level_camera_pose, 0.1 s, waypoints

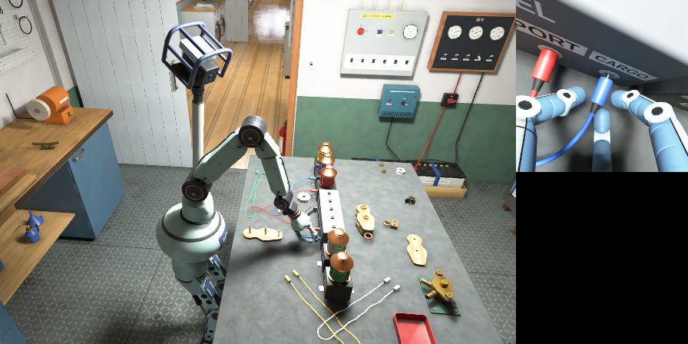R 264 1156 1143, 57 81 -15, -23 -2 -97, 22, tips 0 -28 146, 15 11 150, -10 6 147. Base. Camera 1196, 1 57 82, 100 -1 0
R566789536557581485477498403022t500500500i500500500m500500500 B500500500

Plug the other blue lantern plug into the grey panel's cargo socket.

R568789535555582488486496401022t500498500i495501499m500501500
